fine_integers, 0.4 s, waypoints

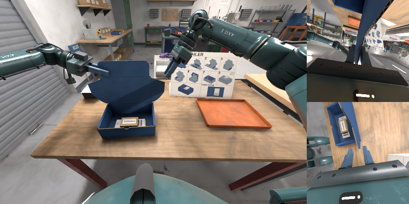R 552 -101 243, -5 48 -87, 100 -2 -7, 30. L 549 167 262, -2 -94 -35, 100 -1 -2, 16. Base. Head -4 40. Camera 114 -6 445, 76 -5 -64, -7 -100 0
55184,-10142,24348,-19546,-18744,-4289,2973,54888,16675,26179,14701,14712,-10449,1644,0,0,0,-690,6985

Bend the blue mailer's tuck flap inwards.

55186,-10148,24345,-19547,-18741,-4289,2973,54884,16654,26183,14695,14718,-10455,844,0,7,2,-683,6984
